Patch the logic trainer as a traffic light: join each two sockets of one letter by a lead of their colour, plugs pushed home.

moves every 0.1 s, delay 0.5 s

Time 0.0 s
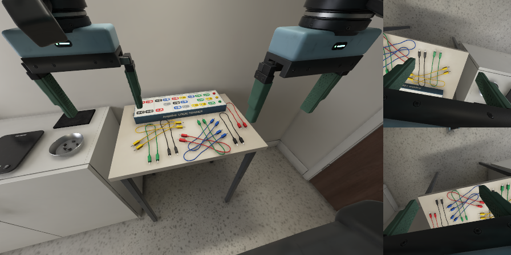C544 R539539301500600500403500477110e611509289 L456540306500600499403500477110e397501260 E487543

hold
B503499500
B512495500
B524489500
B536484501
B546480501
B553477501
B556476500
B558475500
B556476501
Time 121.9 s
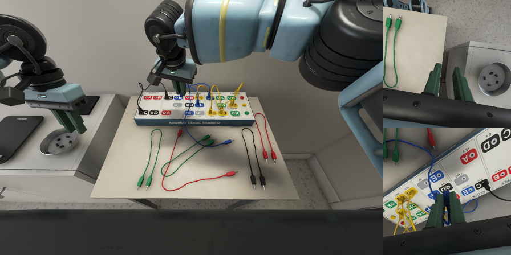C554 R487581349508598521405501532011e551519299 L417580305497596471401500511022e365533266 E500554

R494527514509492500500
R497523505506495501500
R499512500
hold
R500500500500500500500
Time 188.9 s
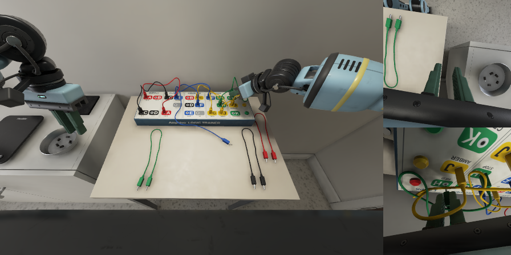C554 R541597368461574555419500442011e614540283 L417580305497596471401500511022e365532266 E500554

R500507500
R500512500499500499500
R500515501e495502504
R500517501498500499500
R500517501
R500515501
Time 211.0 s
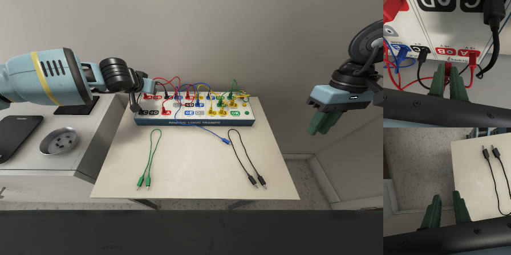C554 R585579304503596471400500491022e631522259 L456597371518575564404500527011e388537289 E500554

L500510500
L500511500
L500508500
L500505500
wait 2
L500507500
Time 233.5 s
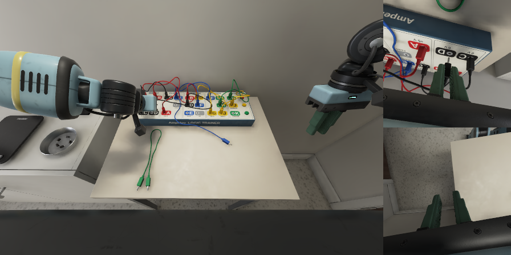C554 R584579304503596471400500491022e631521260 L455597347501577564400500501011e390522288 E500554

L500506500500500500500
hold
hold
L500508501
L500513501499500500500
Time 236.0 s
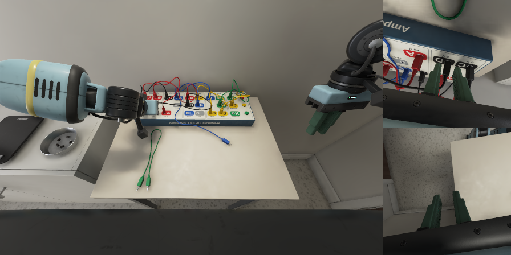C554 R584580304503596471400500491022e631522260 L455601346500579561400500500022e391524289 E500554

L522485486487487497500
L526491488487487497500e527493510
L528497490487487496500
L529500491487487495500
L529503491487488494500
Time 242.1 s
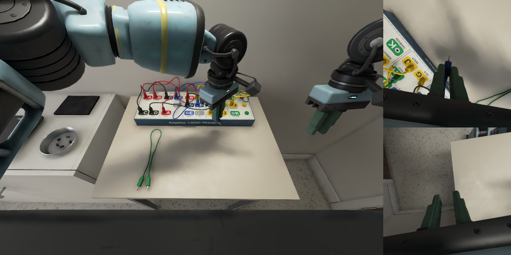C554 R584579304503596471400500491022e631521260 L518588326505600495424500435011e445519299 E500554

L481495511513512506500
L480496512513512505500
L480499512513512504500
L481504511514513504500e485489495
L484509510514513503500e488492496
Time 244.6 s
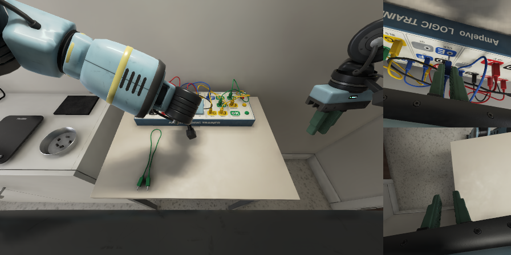C554 R584579304503596471400500491022e631521260 L492597347500572569400500501011e430513298 E500554

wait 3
L499503500
L499505501
L500506501
L500506500
hold
hold
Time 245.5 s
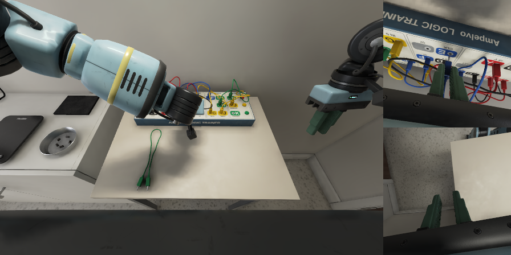C554 R584579304503596471400500491022e631521260 L493597347500572569400500501011e430513298 E500554

hold
L500508500
L500512501
L500515501
L500516501498500499500
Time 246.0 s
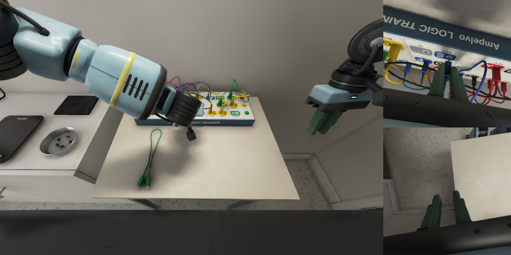C554 R584579304503596471400500491022e631521260 L492599347500572570400500501011e430515299 E500554

L500516502
L500511501
L500506501498500500500
L500500500
L500499500
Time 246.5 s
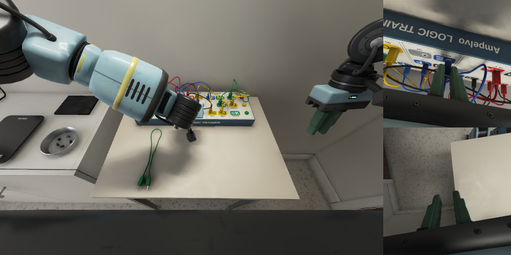C554 R584579304503596471400500491022e631522260 L492602347500571570400500501011e431517300 E500554

L500498500
hold
hold
L500498500501500500511
hold
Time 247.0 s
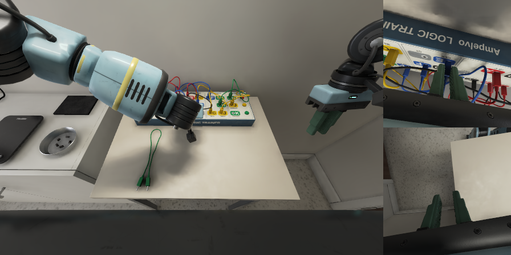C554 R584579304503596471400500491022e631521260 L492602347500572569400500500011e431517299 E500554

hold
hold
L500499499498500500500
L500491496494500500500e497488496
L499482491488500500500
L498476485484500500500
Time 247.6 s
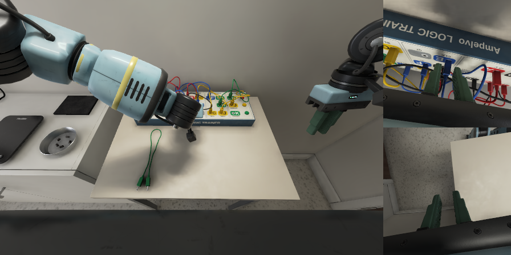C554 R584579304503596471400500491022e631521260 L492601347500572570400500501022e431516299 E500554

L496475482482500500500
L493477478481500500500
L490482475481500500500
L487489472480500500500
L484494471480499500500
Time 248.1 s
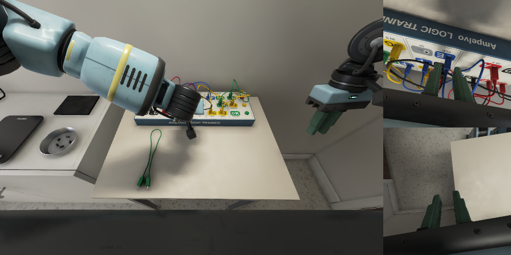C554 R584579304503596471400500491022e631521260 L492597345500578563400500501022e429512298 E500554

L482500472481499500500
L482503472481500501500
L481506472480500501500e484508499
L481506472480499500500
L482506473481499500500
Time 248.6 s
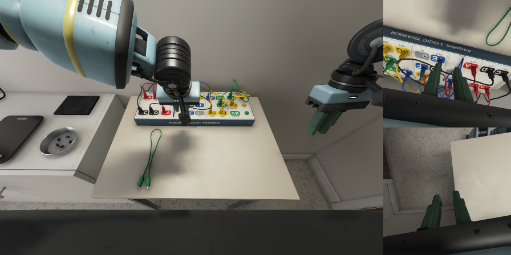C554 R584579304503596471400500491022e631521260 L488586333501595533400501500022e419506294 E500554

L482506472481500500500
L482506472481500500500
L481506472481499500500
L482508473481499500500e488513499
L483510473481500500500
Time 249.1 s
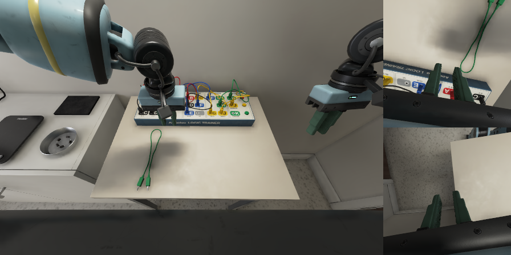C554 R584579304503596471400500491022e631521260 L478588317500600497400500499022e409510293 E500554

L484512474481500500500
L485516476481500500500
L488522479481500500500
L492526482481499499500
L496526488484499499500
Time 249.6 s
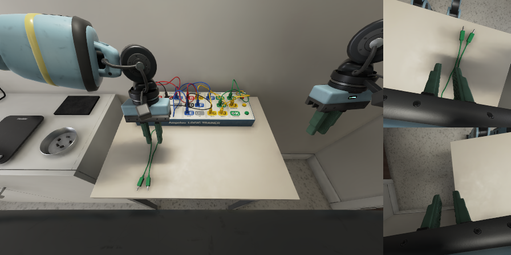C554 R584579304503596471400500491022e631522260 L468591302501593462400500498022e401518292 E500554

L499524493487500500500e510523507
L501515496
L501505498498500500500
hold
hold
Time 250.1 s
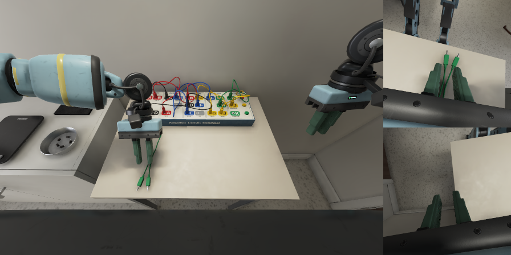C554 R584579304503596471400500491022e631522260 L461601289502573432400501497022e397532294 E500554

L501504487500498500494
L503509474500496500500
L502514475500496500500
L501515484500497500500
L500513497
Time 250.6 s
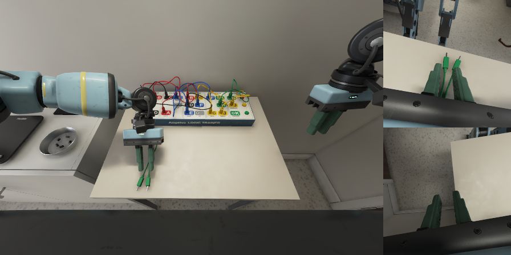C554 R584579304503596471400500491022e631521260 L461608287503564424400500497022e399538296 E500554

L500509506e504502502
L500505507
hold
hold
L500501502501500500484
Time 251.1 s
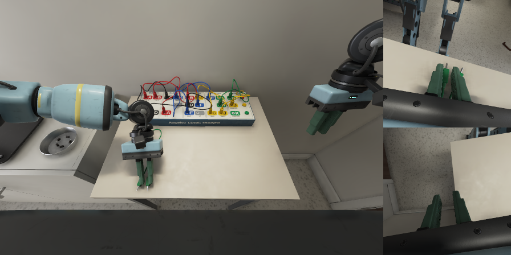C554 R584579304503596471400500491022e631521260 L462613278507564424400500492016e396541294 E500554

hold
hold
R500500500 L500501501
hold
hold
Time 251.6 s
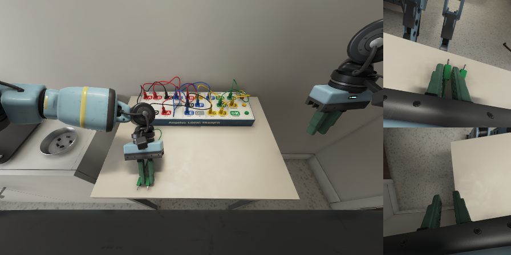C554 R584579304503596471400500491022e631522260 L462615279507564423400500492016e397542295 E500554

L502489502505500500500
L506476504509500501500
L514463506513501501500
L521458509516502501500e508460500
L528458513518502501500e519458502
L535462515518501501500e526461503
L539466516517501501500e531465503
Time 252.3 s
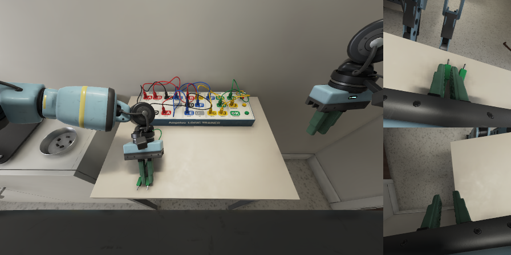C554 R584579304503596471400500491022e631521260 L462614280506566425400500492011e396540294 E500554

L540467518518501501500
L541468519518501501500
L542469518518501501500
L542470518519501500500e540468493
L542469519519502500500e540468489
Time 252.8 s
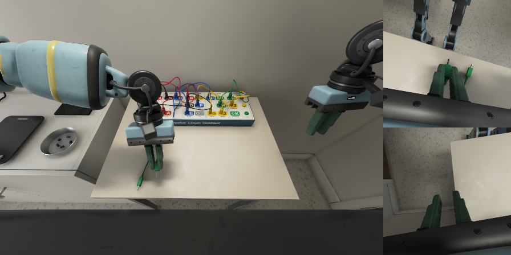C554 R584580304503596471400500491022e631522260 L475593286503585448400500494011e403521294 E500554

L543468519519502500500e541472487
L542469518519501500500e539482490
L543468519519501500500e536494495
L543468520519502500500e537499496
L542472524519503500500e538501495
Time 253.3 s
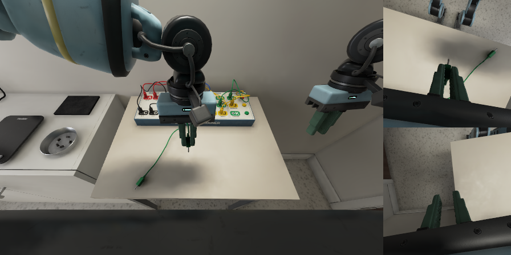C554 R584579304503596471400500491022e631521260 L497576296501598480400500496011e423503293 E500554

L540476529518503499500e536503494
L531491538515507499500
L519507547513512499500
L506521550510515498500
L497529549508517498500
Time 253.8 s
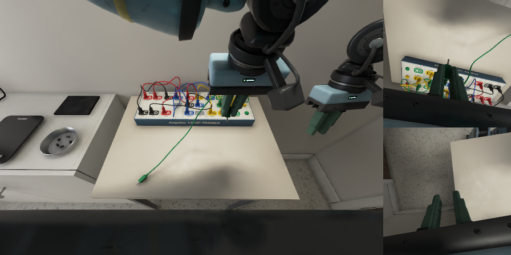C554 R584579304503596471400500491022e631522260 L521558306500599515400500500011e445495289 E500554

L493533547508518498500
L492534546507518498500
L491534545507517497500
L492533545507517496500
L492533545507517496500
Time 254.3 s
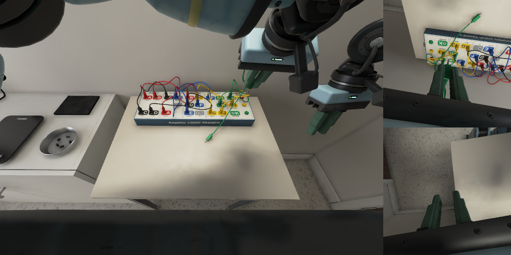C554 R584579304503596471400500491022e630521260 L535556327506592540401500516011e456501290 E500554

L492534543506517496500
L493538539506516496500
L494541533506515496500
L496538521504511496500
L498531509503507497500e497522502
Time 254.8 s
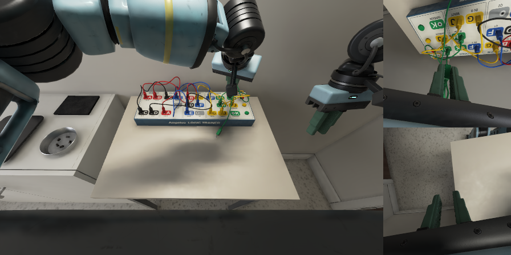C554 R584579304503596471400500491022e631521260 L531573352525585547412500547011e447516298 E500554

L499517502e497510500
L499506500e499502500
hold
hold
L499504497
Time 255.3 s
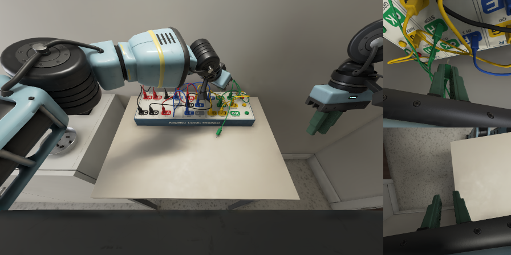C554 R584579304503596471400500491022e631521260 L529593370543578545428500569011e442537303 E500554

L497507496
L497508497
L499507499
L500506500
L500505500
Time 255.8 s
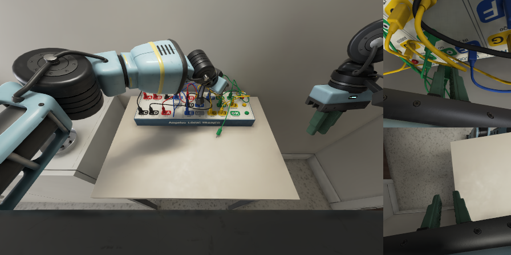C554 R584579304503596471400500491022e631521260 L528597371545577545430500571011e442539303 E500554

hold
L500503500
hold
hold
L500507500
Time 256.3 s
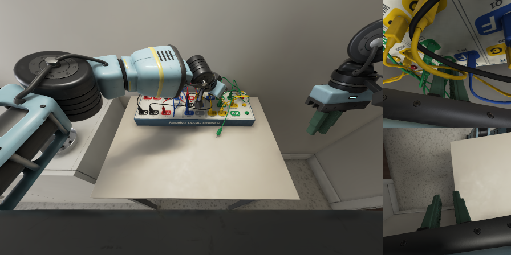C554 R584579304503596471400500491022e631521260 L527601370545577545430500571011e441540303 E500554

L501512500
L501514500499500501500
L501516501
L501515501
L501511500
L501506500
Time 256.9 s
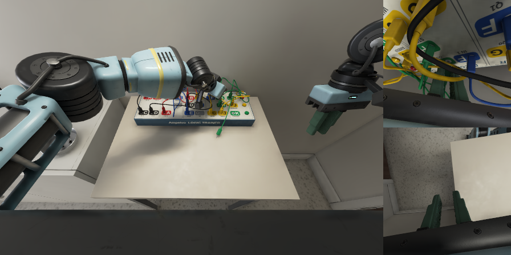C554 R584579304503596471400500491022e631521260 L527602370546576545430500571011e441541303 E500554

L500500500499501500500
L500498500
hold
hold
L501498500500500500511
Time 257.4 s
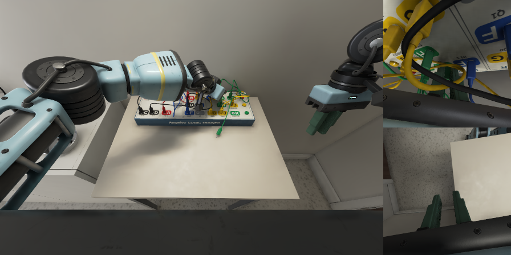C554 R584579304503596471400500491022e631522260 L528604370546576546430500571011e441542303 E500554

hold
hold
hold
R492502504500502500500 L497493497499499501500
R479505510500506500500 L492478492497498504500
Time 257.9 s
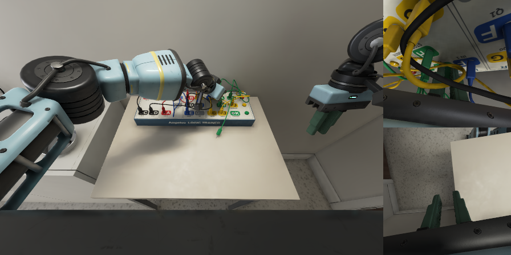C554 R584579304503596471400500491022e631521260 L527604370546577545430500572011e441542303 E500554

R466507516501510500500 L485465487494497506500
R458508520501512500500e476494530 L479460483492494507500
R455509522501513500500e472492531 L472463479491493507500
R454510522501514500500e470496531 L464469476491492507500
R454510522501514500500e470498528 L457480474491492508500
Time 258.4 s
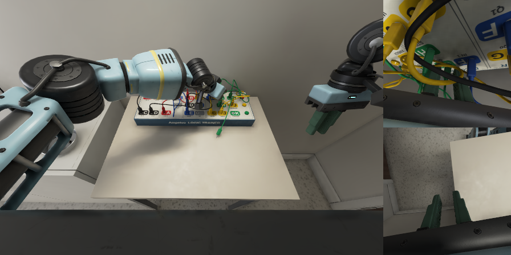C554 R583579304503596471400500492022e630521261 L527602369545577544430500571022e440541303 E500554

R453510522502513501500e468499527 L453490472490492508500
R454510522502513501500 L450497472490492507500
R454511522501514500500 L449500472490491507500e465486489
R455514520501514500500 L449501472489491507500e467487488
R457519517502513500500 L450501472489492506500e467490487
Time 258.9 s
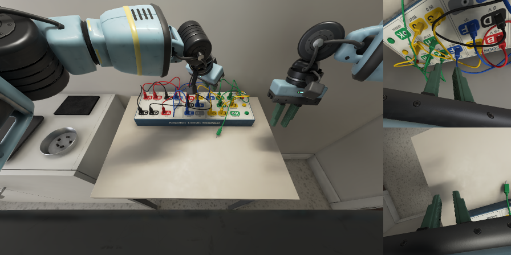C554 R561584315497596472401501515022e617519277 L514583360531587538422500563022e431524301 E500554

R465525510502512500500 L449501472489492506500
R478529501501509500500 L449501472488491506500
R490523497501506500500 L449501472488491505500
R497511498 L450501472488492505500
R500502499 L449501472488492505500e468499480
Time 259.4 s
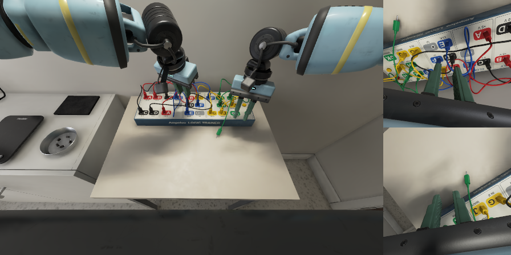C554 R536590326490596475408501539022e598520291 L488580345514596525413500550022e413515296 E500554

L450501472489491504500e468500478
L450501472488491504500e467503476
L450500473488492503500e469504475
L450501473488492503500
L450500473488492503500
